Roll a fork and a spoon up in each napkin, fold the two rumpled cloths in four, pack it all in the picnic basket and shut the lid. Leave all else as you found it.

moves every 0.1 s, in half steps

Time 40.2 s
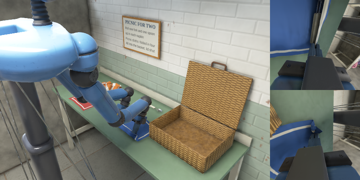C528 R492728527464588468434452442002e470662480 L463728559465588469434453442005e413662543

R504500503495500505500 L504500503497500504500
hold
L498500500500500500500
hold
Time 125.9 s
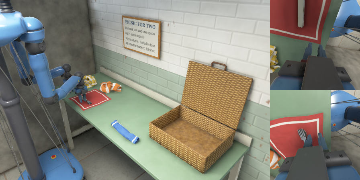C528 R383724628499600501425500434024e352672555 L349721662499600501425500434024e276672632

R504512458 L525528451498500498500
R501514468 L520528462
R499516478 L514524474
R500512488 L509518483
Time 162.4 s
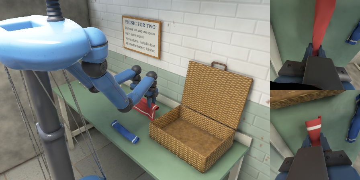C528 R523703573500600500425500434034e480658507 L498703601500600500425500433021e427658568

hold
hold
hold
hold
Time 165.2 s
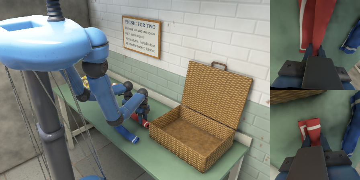C528 R507728558500600500426500433034e466669488 L482728586500600501425501433021e407669557

R482520485 L482520485
R484518486 L486518486
R486516486 L486516486
R487512490 L487512490
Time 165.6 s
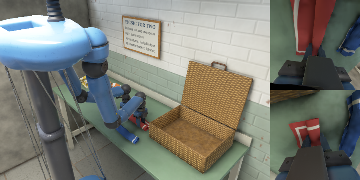C528 R503732554500600500426500433034e464670484 L478732582500600501425500433021e403670555

R491510493 L491510493
R493506493 L495508495
L497504495
R498502500 L498500498
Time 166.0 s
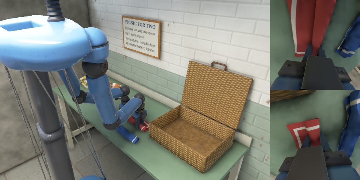C528 R502734553500600500426500433034e463670483 L476734581500600501425501433021e401670554

hold
hold
R500498500
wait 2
R498498500 L498500502
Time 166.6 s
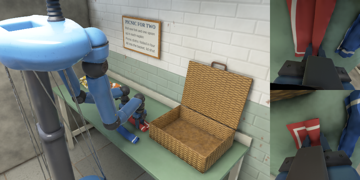C528 R502734553500600500426500433034e463670483 L476734581500600501425501433021e401670554

R498498502
R498500502
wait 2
R500500500500500500516 L500500500500500500517
hold
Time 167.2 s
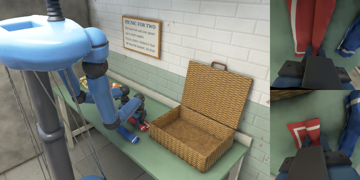C528 R501734553500600500426500433034e463670483 L476734581500600501425500433021e401670554

hold
hold
hold
hold
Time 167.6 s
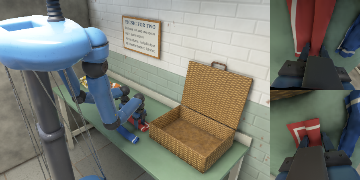C528 R501734553500600500426500433050e463670483 L476734581500600501425500433038e401670554

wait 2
R500494500 L498494500
R500488500 L498488500
R498480498 L498480500
R498474498500500500497 L498474500498500500500
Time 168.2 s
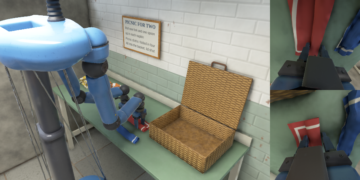C528 R501732553500600500426500433050e462670483 L476732581500600501425500433038e400670554

R501470496 L496470501
R501470492 L493470503500498502495
R502476484500502502495 L485476504
R501484478500502502495 L479482507500500500500
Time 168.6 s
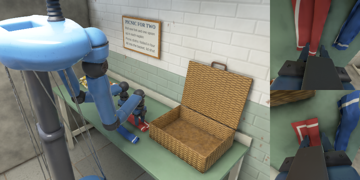C528 R502726551500600500425500433044e462671481 L474726582499600500426500433038e399670554

R502492472500500500495 L475490508
R503496468500500500495 L471496508
R502498470500500500495 L473498508500500500495
R503498476500500500495 L475500506
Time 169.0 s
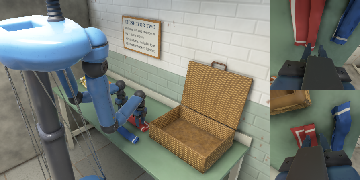C528 R502724545499600500425500434034e460672477 L468724584500600500426500433028e395671553

R503500482500500500495 L483500506500500500495
R501500490500500500495 L490500503
R501500496500500500495 L496500501500500500495
R500498498498500500495
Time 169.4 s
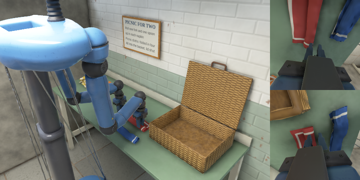C528 R503724542499600501425500434024e459672475 L465724585500600500426500433018e392672552

R500498500498500498495
R500500500500500498496
hold
hold
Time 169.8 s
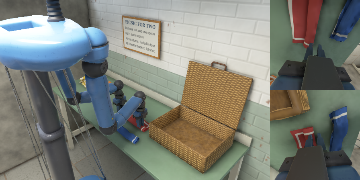C528 R503724542500600500425500434018e459672475 L465724585500600500426500433018e393672552

R500502500 L502500500
R502506502 L502504502
R504510503 L501510504
R506514503 L503514505
